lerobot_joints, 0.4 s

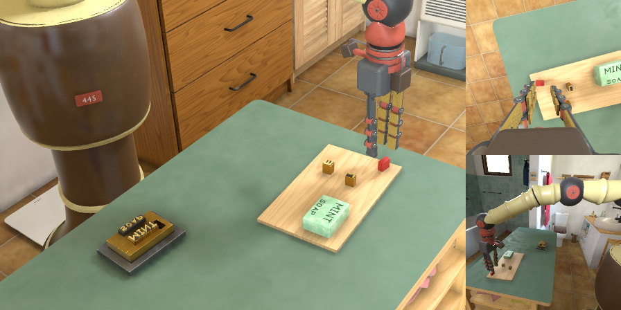R joints -35 59 24 35 0 61 13, 696 473 874, 1 1 -100, 37 -93 0, 33. Torso joints 280. Camera 1577 -100 1592, -78 25 -58, 35 93 -7
{"j1.pos": -35.3, "j2.pos": 58.6, "j3.pos": 24.0, "j4.pos": 35.3, "j5.pos": 0.1, "j6.pos": 60.8, "j7.pos": 13.4, "grip.pos": 25, "t1.pos": 279.9}

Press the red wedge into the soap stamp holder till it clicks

{"j1.pos": -35.9, "j2.pos": 62.5, "j3.pos": 21.2, "j4.pos": 32.3, "j5.pos": 0.0, "j6.pos": 64.1, "j7.pos": 11.9, "grip.pos": 25, "t1.pos": 280.0}
